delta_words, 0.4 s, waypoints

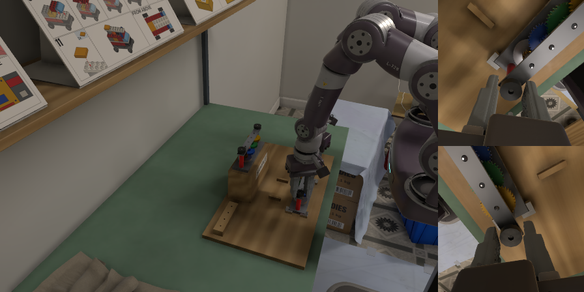R 299 693 970, 1 100 0, -75 0 66, 31. L 238 692 826, 0 100 0, 99 0 16, 31. Base. Camera 789, 0 54 84, 100 1 0

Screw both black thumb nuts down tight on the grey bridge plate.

R up 1 tipnear 1 ccw 53 L away 1 ccw 53
